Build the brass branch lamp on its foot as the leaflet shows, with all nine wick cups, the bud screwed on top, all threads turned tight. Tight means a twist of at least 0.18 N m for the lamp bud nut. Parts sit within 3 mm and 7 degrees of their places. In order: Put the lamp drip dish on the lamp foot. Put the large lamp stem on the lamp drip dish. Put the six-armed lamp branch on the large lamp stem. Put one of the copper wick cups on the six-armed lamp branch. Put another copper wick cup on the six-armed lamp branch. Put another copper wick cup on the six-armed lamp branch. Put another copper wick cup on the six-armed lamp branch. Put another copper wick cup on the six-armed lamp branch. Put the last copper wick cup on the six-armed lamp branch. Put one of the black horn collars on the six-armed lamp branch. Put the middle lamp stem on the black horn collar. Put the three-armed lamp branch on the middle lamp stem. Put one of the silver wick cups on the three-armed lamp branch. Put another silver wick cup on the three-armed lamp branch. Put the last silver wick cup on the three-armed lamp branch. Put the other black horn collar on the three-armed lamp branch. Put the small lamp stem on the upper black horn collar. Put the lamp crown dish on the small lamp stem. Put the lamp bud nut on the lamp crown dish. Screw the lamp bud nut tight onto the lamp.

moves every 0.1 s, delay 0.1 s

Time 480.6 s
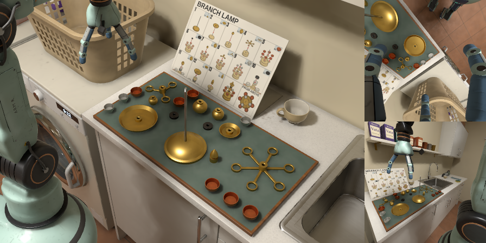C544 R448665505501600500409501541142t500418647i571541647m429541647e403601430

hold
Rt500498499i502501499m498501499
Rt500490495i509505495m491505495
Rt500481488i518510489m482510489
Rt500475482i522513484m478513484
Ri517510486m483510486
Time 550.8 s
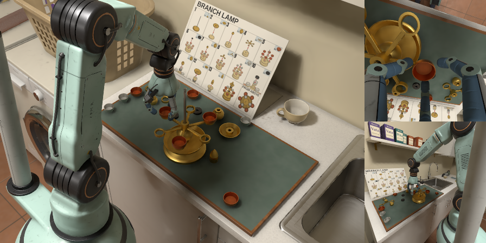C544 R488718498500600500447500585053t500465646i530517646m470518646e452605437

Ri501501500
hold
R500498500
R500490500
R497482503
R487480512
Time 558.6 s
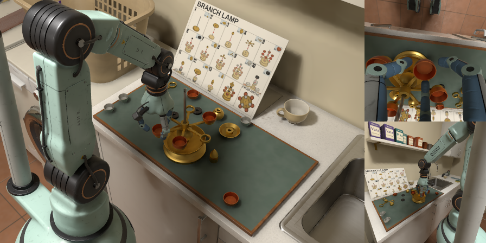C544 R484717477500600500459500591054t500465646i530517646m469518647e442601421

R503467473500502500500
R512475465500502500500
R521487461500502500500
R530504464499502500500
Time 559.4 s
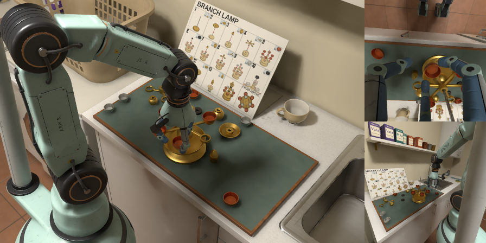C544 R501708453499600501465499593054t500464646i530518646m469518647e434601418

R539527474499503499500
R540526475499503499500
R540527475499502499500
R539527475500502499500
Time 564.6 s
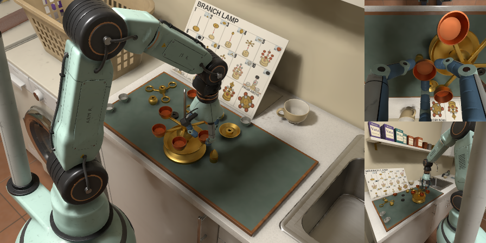C544 R519718469500600500472500596043t500470646i525514645m475515646e458605432

Rt500496501i505503501
R500498500
R501489500
R504480503
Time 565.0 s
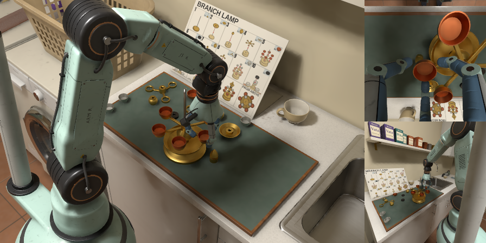C544 R519718469500600500472500596054t500465647i530517646m470518646e457605432

R515478512
R528480522
R533486531
R530492538
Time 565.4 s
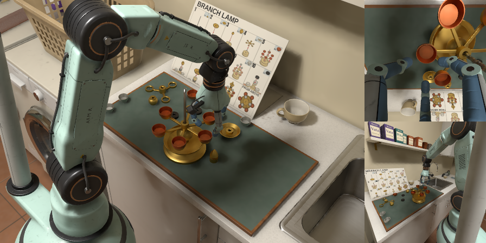C544 R525709474500600500472500596054t500465647i530517646m469518646e459606433

R516502544
R502510547
R491515547
R485518546
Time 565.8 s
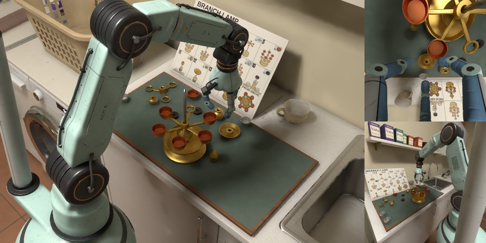C544 R533709493500600499472501596054t500465647i530517646m469518646e470612444

R482519545
R482519544
R482519544
R482519544
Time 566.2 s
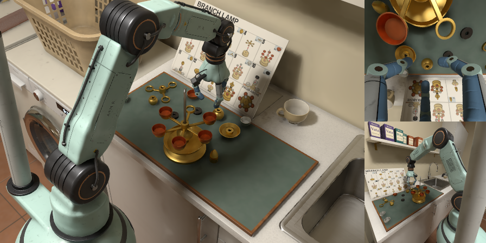C544 R525718515500600499472501596054t500465647i530517646m469518646e472619458

R482519544
R483519544
R483518543
R483518541
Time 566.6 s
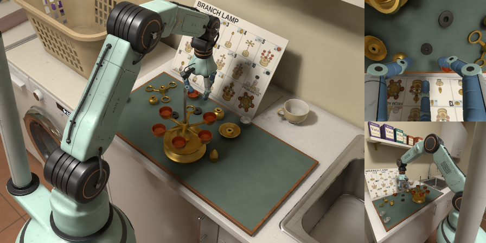C544 R518725532500600499472501596054t500465647i530517646m469518646e473626467

R486515534
R490510524
R495505512
hold
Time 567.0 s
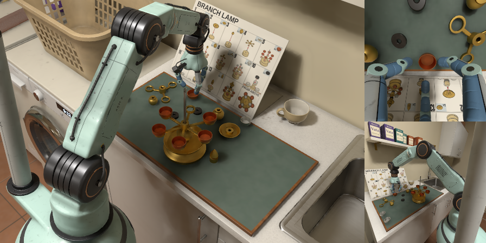C544 R511732548500600499472501596054t500465647i530517646m469518646e473635478

hold
hold
hold
R500507499
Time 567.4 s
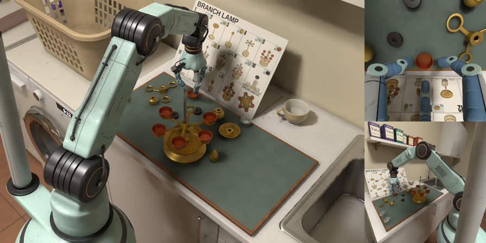C544 R511732548500600500472500596054t500465647i530517646m469518646e473635478

R500514499
R499519499
R499520499t500507499i495498500m504497500
R500516499t500513499i490495500m510494500
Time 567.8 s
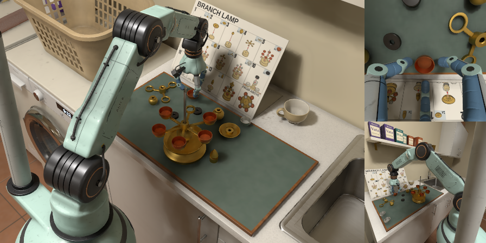C544 R511737548500600500472500596054t500465647i530517646m469518646e473637479

R500509500t500512500i490495500
R500504500t500504500i496498500m509495500
Rt500501500m501499500
R499502500t500505498i496497498m505496498
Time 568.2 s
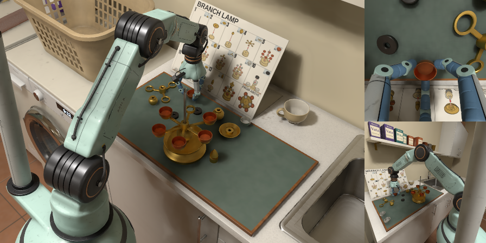C544 R511742548500600500472500596039t500473647i523514647m474515647e474638480

Rt500509497i491495497m509494496
R499500500t500511496i489493496m512492495
R499494500
R500485498
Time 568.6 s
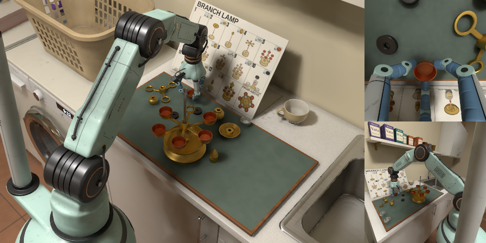C544 R511742548500600500472500596038t500474647i522513646m475515647e474638480

R500475490t500507498i494496498m508495497
R499469479500502500500
R497468469500503500500t500508497i492495497m510494496
R496470463500503500500t500509497i491494496m511493496
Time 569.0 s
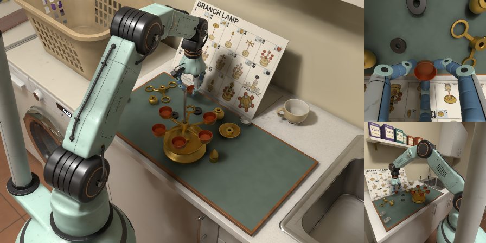C544 R511733543500600500473500596038t500474647i523513647m475515647e472632475

R497472460499503501500t500510496i490494495m512492495
R497472459499504501500
R497472459499504500500i490494496
R497473459499503500500
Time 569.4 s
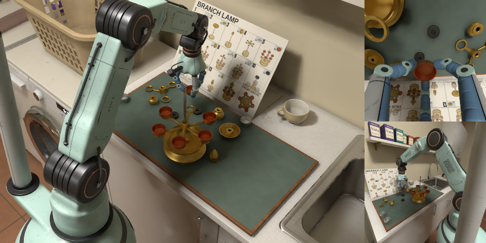C544 R509720526500600500478500598038t500474647i522513646m475515647e467618460

R497477460499503500500
R497481462499503500500
R498488470499503500500
R498495480
